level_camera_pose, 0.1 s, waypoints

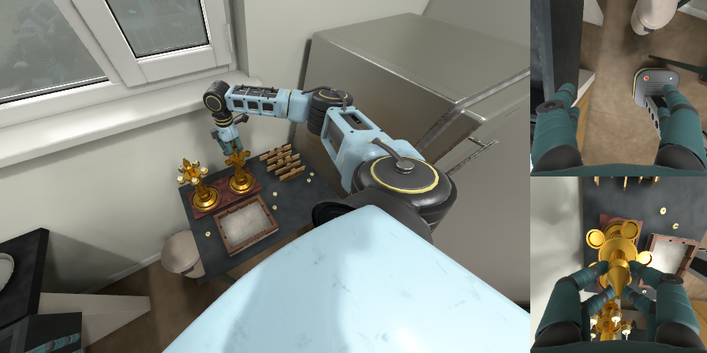R -131 502 476, 1 100 0, 62 0 -79, 21, tips 19 -18 130, 19 19 131, -19 7 127, -19 -8 127. L -482 556 -131, 0 100 0, 73 0 68, 112, tips 19 66 131, 19 -66 131, -19 -66 131, -19 66 131. Base. Head -43 55. Camera 766, 0 82 57, 100 0 0
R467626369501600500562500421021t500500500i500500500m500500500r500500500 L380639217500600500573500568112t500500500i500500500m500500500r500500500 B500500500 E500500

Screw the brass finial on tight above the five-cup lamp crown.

R466625374501600499466500406007t500507498i500487495m500499499r500501500 B500501500 E502501
